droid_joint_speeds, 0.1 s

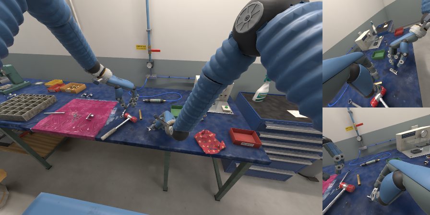R joints 120 -17 25 108 11 47 41, 670 155 69, 21 68 -70, 96 -29 0, 7, tips 26 51 198, 29 99 200, 11 70 120, -18 64 107. L joints 134 5 -18 91 -116 51 68, 714 336 182, -4 -3 -100, -61 79 0, 22, tips 26 -51 198, 37 -98 200, 7 -99 199, -22 -100 194. Torso joints 341. Camera 109 18 640, 80 13 -59, 16 -99 0

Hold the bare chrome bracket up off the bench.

[-0.17, -0.11, 0.30, -0.15, 0.81, 0.33, -0.40, 0.95, 0.000, 0.000, 0.000, 0.000, 0.000, 0.000, 0.000, 0.000, 0.000, 0.000, 0.000, 0.000, -0.01, 0.00, 0.00, 0.00, 0.00, 0.00, 0.00, 0.86, 0.000, 0.000, 0.000, 0.000, 0.000, 0.000, 0.000, 0.000, 0.000, 0.000, 0.000, 0.000, 0.003]
